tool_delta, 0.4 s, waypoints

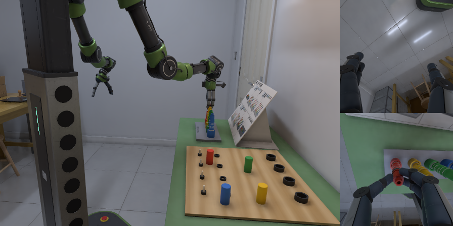R 229 304 1313, 0 100 -6, 4 -6 -100, 11, tips 0 -13 145, 12 14 146, -12 15 146. L -491 335 1744, 0 100 0, -70 0 -71, 126, tips 0 75 145, 12 -74 147, -12 -74 147. Base. Camera 433, 1 26 97, 100 -2 0

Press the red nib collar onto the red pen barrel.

R500499514500501500490t500517493i500484493m500485494 L500500500500500500500 B500500500
